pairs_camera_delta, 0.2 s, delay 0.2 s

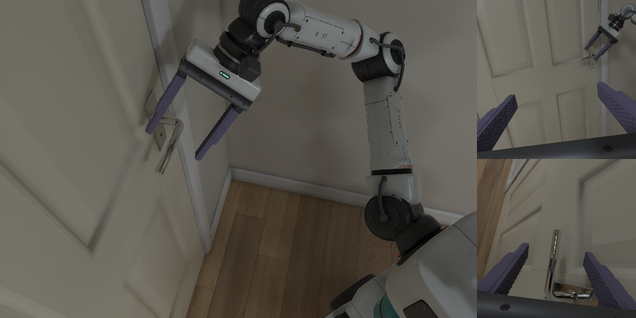R -109 -35 664, -57 71 40, -82 -46 -34, 88. L 242 385 358, -80 -46 39, 60 -69 40, 128. Camera 1592, -1 -54 -84

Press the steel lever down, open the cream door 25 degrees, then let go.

R: position x=-30 y=+37 z=+21 rotation rx=+0.1 ry=+0.0 rz=-0.2 grip=-80 | L: position x=+0 y=+0 z=+0
